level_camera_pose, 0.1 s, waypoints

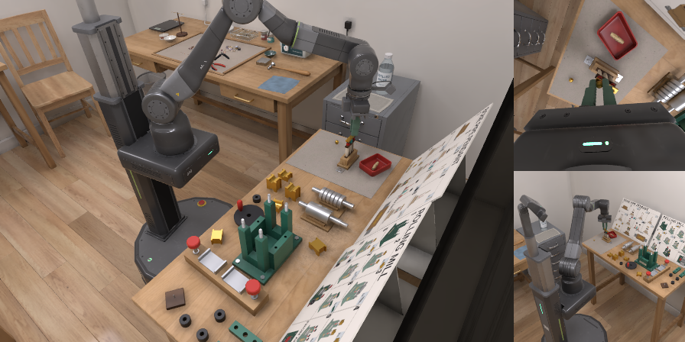R 265 635 935, 0 100 0, -4 0 -100, 12. Base. Camera 753, -5 64 77, 100 7 0
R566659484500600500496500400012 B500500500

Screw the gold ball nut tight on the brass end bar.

R566659484500600500419500441000 B501500500
